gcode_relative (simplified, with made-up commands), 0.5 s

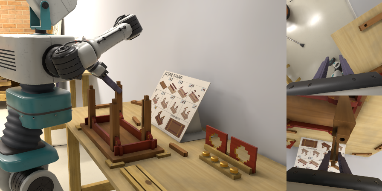R 443 -5 200, 68 -21 -71, 29 96 -1, 30. L 310 420 159, 0 0 -100, 77 -64 0, 43. Base. Camera -432 -1102 494, 68 70 -22, 72 -69 1

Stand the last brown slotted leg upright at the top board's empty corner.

T1 G91 G1 X-1.4 Y-1.0 Z-0.5 A0.0 B0.2 C0.0 S0.0
